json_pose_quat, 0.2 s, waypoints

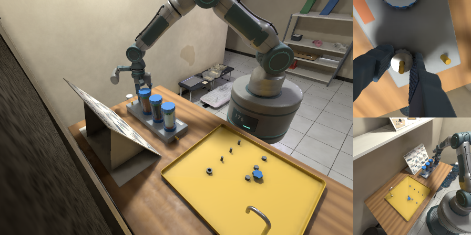R 522 -417 57, 8 -1 -100, 80 -59 7, 29. Base. Camera 857 328 569, -47 -61 -64, -77 63 -4
{"arm": {"position": [0.522, -0.417, 0.057], "rotation": [0.021, 0.891, 0.452, 0.034], "gripper": 0.029}, "base": [0.000, 0.000, 0.000]}

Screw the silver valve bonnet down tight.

{"arm": {"position": [0.517, -0.421, 0.058], "rotation": [0.030, 0.973, 0.227, 0.024], "gripper": 0.019}}
